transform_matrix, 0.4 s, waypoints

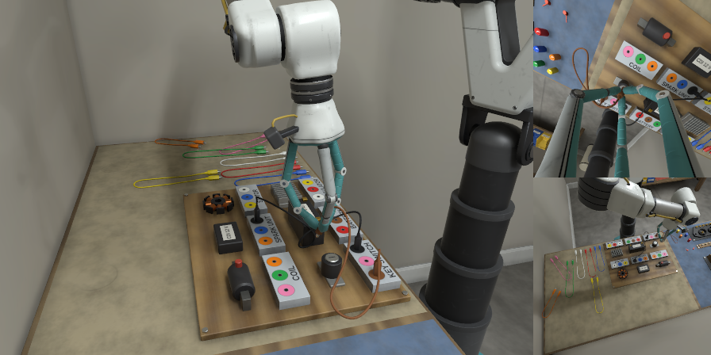R 419 -35 121, -8 9 -99, -33 -94 -6, 6, tips 0 -9 199, 7 5 199, -10 5 199. Base. Camera 785 384 474, -48 -76 -44, -85 53 0
matrix: 0.940 -0.333 -0.076 0.419 -0.326 -0.941 0.091 -0.035 -0.102 -0.061 -0.993 0.121; gripper: 0.006; thumb: 0.000 -0.009 0.199; index: 0.007 0.005 0.199; middle: -0.010 0.005 0.199
base: 0.000 0.000 0.000

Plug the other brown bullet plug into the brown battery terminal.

matrix: 0.719 -0.687 -0.103 0.329 -0.638 -0.712 0.293 -0.105 -0.275 -0.145 -0.950 0.119; thumb: 0.000 0.005 0.194; index: -0.009 -0.005 0.192; middle: 0.009 -0.009 0.190
base: 0.000 -0.001 0.000
